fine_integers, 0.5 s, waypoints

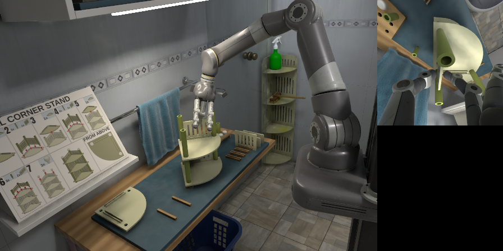R 606 -183 259, 25 24 -94, -53 85 8, 14, tips 0 -20 176, 30 121 160, 0 18 178, -30 121 160. Base. Camera 100 949 802, 40 -82 -42, -91 -40 -9
60606,-18321,25928,-7586,27196,2449,1445,0,-2011,17563,3034,12130,16006,0,1764,17798,-3034,12137,15998,0,0,0

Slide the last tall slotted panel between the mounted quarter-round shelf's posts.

59169,-20035,32928,-7508,27308,2335,1489,0,-2029,17559,3034,12563,15628,0,1754,17791,-3034,12509,15639,4,-3,1
